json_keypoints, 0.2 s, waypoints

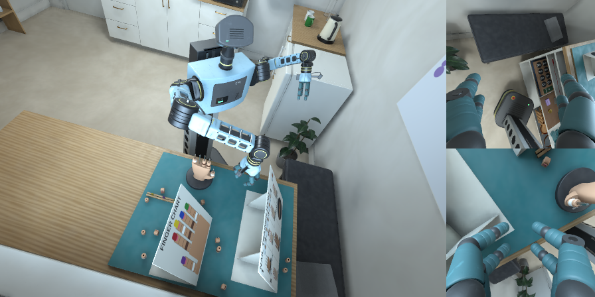R 515 -152 202, -3 -6 -100, -97 -23 4, 32, tips 19 -24 131, 19 24 131, -19 23 131, -19 -23 131. L 245 467 250, 50 -13 -85, 43 -82 38, 112, tips 19 66 131, 19 -66 131, -19 -66 131, -19 66 131. Base. Camera 820 -607 1051, -45 42 -79, 53 84 15
{"right": {"points": [518.1, -145.0, 321.8, 540.0, -145.8, 201.0, 489.8, -157.7, 203.0], "thumb": [18.6, -23.8, 130.6], "index": [18.6, 24.0, 131.2], "middle": [-18.6, 23.4, 130.7], "ring": [-18.6, -23.4, 130.8]}, "left": {"points": [184.6, 483.4, 352.5, 273.7, 413.6, 275.4, 216.8, 521.1, 224.9], "thumb": [18.6, 66.1, 131.0], "index": [18.6, -66.1, 131.0], "middle": [-18.6, -66.1, 131.0], "ring": [-18.6, 66.1, 131.0]}, "base": [0.0, 0.0, 0.000]}

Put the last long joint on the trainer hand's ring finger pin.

{"right": {"points": [552.1, -182.4, 292.3, 585.3, -193.7, 174.6, 540.4, -219.1, 175.7], "thumb": [18.6, -23.6, 130.6], "middle": [-18.6, 23.7, 130.8], "ring": [-18.6, -23.7, 130.9]}, "left": {"points": [184.3, 483.7, 352.3, 273.4, 413.9, 275.3, 216.5, 521.4, 224.8]}, "base": [0.0, -0.2, 0.001]}
